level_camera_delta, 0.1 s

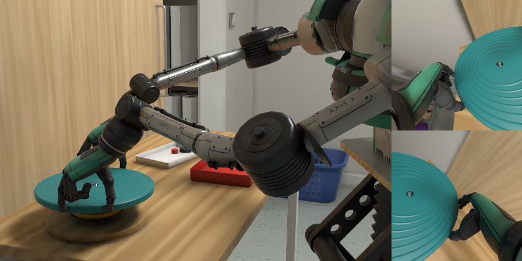R -226 412 1245, 1 100 -7, -100 2 6, 74, tips 9 3 124, 20 96 125, 6 89 126, -10 40 65, -21 40 58. L -219 404 998, -2 100 8, 100 1 7, 52, tips 8 -2 123, 12 -92 124, 6 -44 74, -10 -40 66, -21 -39 60. Base. Camera 1292, 0 25 97, 100 1 0

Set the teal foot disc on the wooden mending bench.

R499476491499498501485t506503501i504497501m500501500r500500499l500500499 L502476508501502501486t507496501i504506501m500500499r500500499l500500499 B500500500
